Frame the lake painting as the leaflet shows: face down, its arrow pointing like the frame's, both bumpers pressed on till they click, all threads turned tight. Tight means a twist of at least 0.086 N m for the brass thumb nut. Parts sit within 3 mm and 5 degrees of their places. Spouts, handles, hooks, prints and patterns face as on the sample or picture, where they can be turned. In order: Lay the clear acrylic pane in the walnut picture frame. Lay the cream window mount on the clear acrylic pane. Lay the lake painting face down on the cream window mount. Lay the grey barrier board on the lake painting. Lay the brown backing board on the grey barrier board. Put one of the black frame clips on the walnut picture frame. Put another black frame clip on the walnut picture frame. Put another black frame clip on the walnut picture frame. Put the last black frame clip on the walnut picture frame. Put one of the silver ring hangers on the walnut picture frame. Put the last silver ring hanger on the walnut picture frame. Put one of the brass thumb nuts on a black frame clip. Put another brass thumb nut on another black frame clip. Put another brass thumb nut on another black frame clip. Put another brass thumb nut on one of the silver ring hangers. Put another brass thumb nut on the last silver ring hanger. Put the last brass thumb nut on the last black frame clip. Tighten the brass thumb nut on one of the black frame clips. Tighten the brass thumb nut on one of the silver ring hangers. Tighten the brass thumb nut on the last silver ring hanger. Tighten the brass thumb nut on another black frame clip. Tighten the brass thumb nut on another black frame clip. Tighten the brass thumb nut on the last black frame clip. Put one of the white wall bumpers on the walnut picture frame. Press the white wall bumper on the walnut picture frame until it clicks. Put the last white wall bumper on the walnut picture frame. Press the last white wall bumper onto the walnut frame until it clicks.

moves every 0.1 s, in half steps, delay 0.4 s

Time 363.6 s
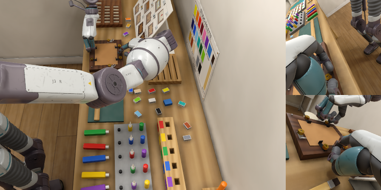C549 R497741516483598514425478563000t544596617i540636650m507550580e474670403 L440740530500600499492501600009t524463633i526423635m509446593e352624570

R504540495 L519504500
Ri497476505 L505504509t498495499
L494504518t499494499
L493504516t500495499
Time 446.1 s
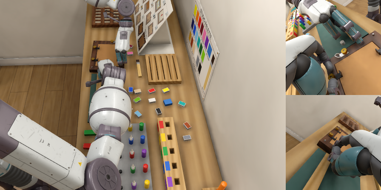C549 R465742480494597522482477596000t544596617i540636650m507550580e472685331 L480740508500600498500502600010t524464633i526421635m509445593e388637561

Ri498477506 L524504490
L521504492t498495498
L511504514t499494498
L502504541t500494498
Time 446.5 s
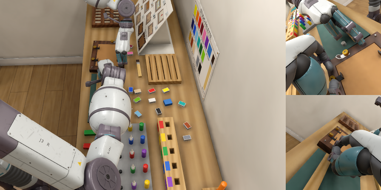C549 R465742480494597522482477596000t544596617i540635650m507550580e472685331 L482740508500600498500502600012t525466634i526421635m509445593e390638560

L494502539t501498500
Ri497476506 L490504518t501501500
L487504506
L486504504t500502501i500502500
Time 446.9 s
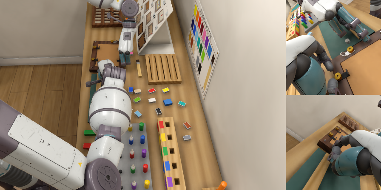C549 R465742480494597523482477596000t544596617i540637649m507550580e472685331 L484740511500600498501502600008t524461633i526421635m509445593e392638560

L485506507
L486506504i500503499
L489506486
L496506470i501505499
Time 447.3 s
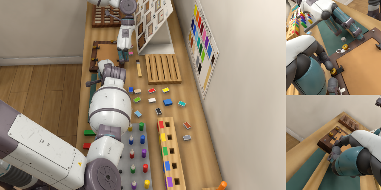C549 R465742480494597522482477596000t544596617i540637649m507550580e472685331 L482739512500600498500502600010t524462633i526419636m509445593e389638561

Ri497476506 L507504472i500502500
L515502486i500499500
L520504495t499498499
L525504494
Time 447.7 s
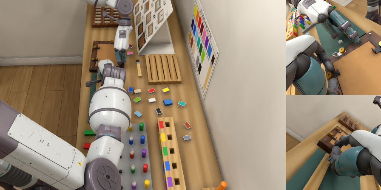C549 R465742480494597522482477596000t544596617i540636650m507550580e472685331 L479740509500600498500502600009t524463634i526421635m509445593e387638561

L525504492t498495498
L521504492
L509504515t499494497
Ri497477506 L500504542
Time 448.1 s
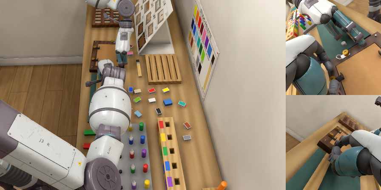C549 R465742480494597522482477596000t544596617i540636650m507550580e472685331 L482740508500600498500502600013t525466635i526421635m509445593e390638560

L495502541t500498499
L491502520t501501501
L487504506e493490507
L485506502t500502501i500502500
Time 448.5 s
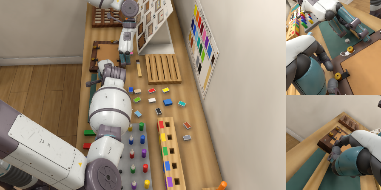C549 R465742480494597522482477596000t544596617i540636649m507550580e472685331 L484740511500600498501502600008t524461632i526420635m509445593e391639560

L484504505i500503499
L484506505t500501500i501504499
L487506487
Ri497475506 L495506468i501505499
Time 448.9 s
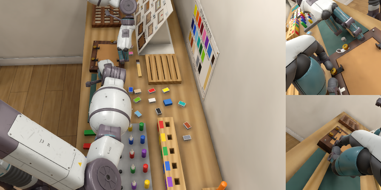C549 R465742480494597522482477596000t544596617i540637649m507550580e472685331 L482740512500600498500502600010t524462633i526418636m509445593e389637561

L507504472i500502500
L516502488i500499500
L521502496
Ri498476506 L525504494t498497499
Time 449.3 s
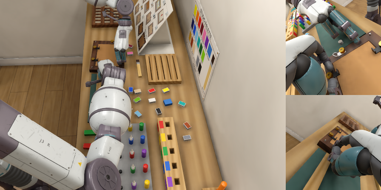C549 R465742480494597522482477596000t544596617i540636649m507550580e472685331 L479740509500600498500502600009t524463633i527422635m509445593e388637562

L524504490
Ri498477506 L519504493t498496499
L509506515t498495499
L500504542
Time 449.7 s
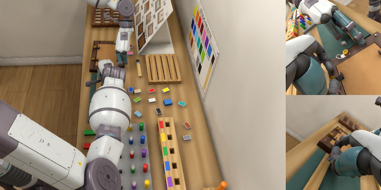C549 R465742480494597522482477596000t544596617i540635650m507550580e472685331 L482740508500600498500502600012t525465634i526421635m509445593e390638560

L494502539t500499500
L488504519t501501500
L486506504i500501500
L484506505
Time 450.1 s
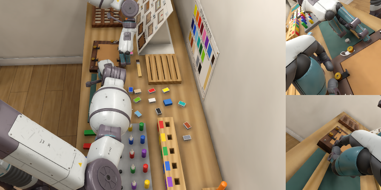C549 R465742480494597522482477596000t544596617i541637649m507550580e472686331 L484740511500600498501502600008t523461633i526421635m509445593e392638560

L485506507
Ri497476507 L487506506i500503499
L497506495i500504499
L508506486i500505499
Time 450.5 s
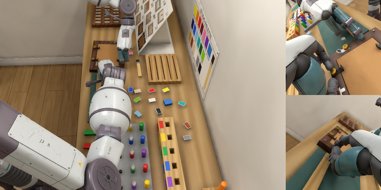C549 R465742480494597522482477596000t544596617i541637649m507550580e472685331 L482739512500600498500502600010t524462633i526419636m509445593e389637561

L512504488i500504499
Ri497476506 Li500501500
Li500499500
hold
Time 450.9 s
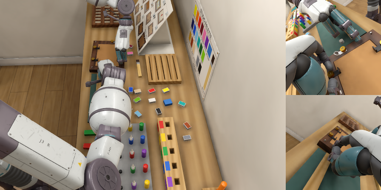C549 R465742480494597522482477596000t544596617i540636650m507550580e472685331 L481740511500600498500502600009t524463633i526421635m509445593e389637561

Ri497476506 L498504501i500498500
L492504491
L488504484
L497504488
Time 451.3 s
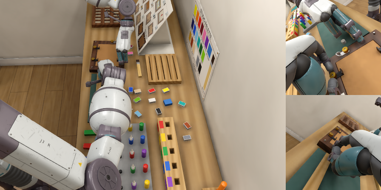C549 R465742480494597522482477596000t544596617i540636650m507550580e472685331 L481740510500600498500502600008t524462633i526422635m509445593e389638561

L510504494
L519504493
L524504493
L524504490t499497499
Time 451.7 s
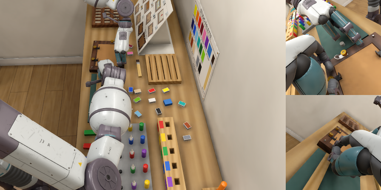C549 R465742480494597522482477596000t544596617i540636650m507550580e472685331 L480740508501600498500502600011t524464634i526421635m509445593e388637561

Ri498477505 L521506492501502502500t498496499
L513506513
L502504538t499494498
Ri497477506 L495504538t500498499
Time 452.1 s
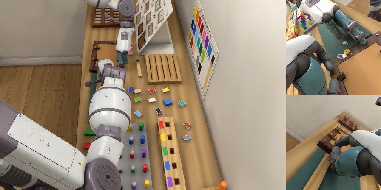C549 R465742480494597523482477596000t544596617i540635650m507550580e472685331 L483739507500600498500502600012t526466634i526421635m509445593e391638560

L491504520t500501500
L487504506
Ri497476506 L484504505i500502500
L484506505i500503499
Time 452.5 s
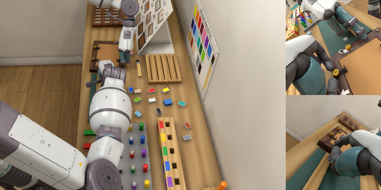C549 R465742480494597522482477596000t544596617i541637649m507550580e472686331 L484740512500600499501501600008t524461633i526420635m509445593e391638560

L485506502i500504499
L487506487i501505499
Ri497476507 L496506470
Ri497476507 L507504472i500501500
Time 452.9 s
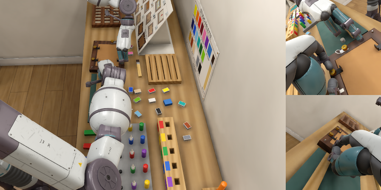C549 R465742480494597522482477596000t544596617i540637649m507550580e472685331 L481739512500600499501501600011t524463633i526418636m509445593e389637561

L516502488i500499500
L521502496
L525504494
Ri498476506 L525504492t498496499
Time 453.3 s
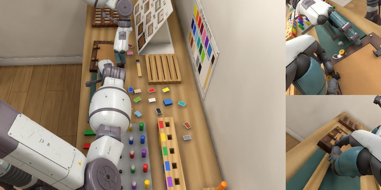C549 R465742480494597522482477596000t544596617i540636649m507550580e472685331 L479740508500600499501501600010t524464633i526422635m509445593e388638561

L521504492t497495498
L512506516
L502506541t498494498e498494504
Ri497477506 L495502538t500498499
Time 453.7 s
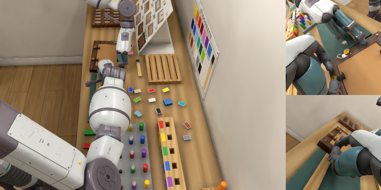C549 R465742480494597522482477596000t544596617i540635650m507550580e472685331 L483739507500600499501501600012t526466634i526421635m509445593e391638560

L491502520t501501500
L485504507t501502501
L482506504
L482506504
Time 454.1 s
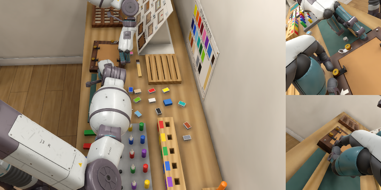C549 R465742480494597522482477596000t544596617i540636650m507550580e472686331 L484740512500600499501501600008t523461632i526420635m509445593e391638560

L484508505i500503499
L487508487i500504500
L493506469
L507504472
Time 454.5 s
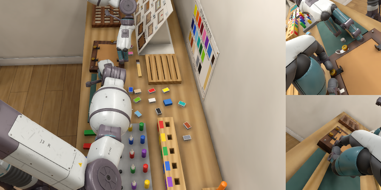C549 R465742480494597522482477596000t544596617i540636650m507550580e472686331 L481739512500600499501501600010t524463633i526418635m509445593e389637561

L518502487i500499500
L523504495
L526504496t497497499
Ri498477506 L529504494t494496499
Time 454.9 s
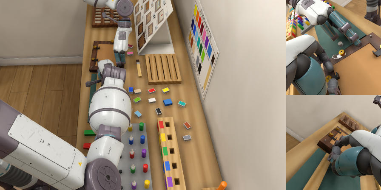C549 R465742480494597522482477596000t544596617i540636650m507550580e472686331 L479740508500600499501501600010t525464634i526422636m509445593e388637561

L527504495
Ri499477505 L512508516t496495498
L500506542t498495498
L492502540t501499500
